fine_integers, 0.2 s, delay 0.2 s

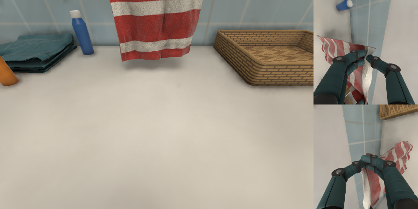R 634 -113 488, 77 -1 -64, -64 -1 -77, 0, tips 0 -7 143, 12 -2 141, -12 7 145. L 629 111 487, 77 0 -64, 64 -1 77, 0, tips 0 8 144, 12 -6 145, -12 -7 145. Base. Head 0 42. Camera 192 0 244, 74 0 -67, 0 -100 0
63443,-11289,48762,-17070,16933,-8109,0,0,-655,14293,1152,-231,14074,-1151,741,14456,62942,11077,48747,17092,16956,7948,0,0,844,14356,1151,-640,14455,-1152,-704,14468,0,0,0,4,7315

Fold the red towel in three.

63322,-11430,48605,-17038,16958,-8135,35,0,1232,13163,1151,-743,13780,-1152,-944,13729,62815,11212,48573,17071,17046,7946,0,0,-1278,13136,1151,900,13680,-1151,865,13752,0,-20,0,4,7313
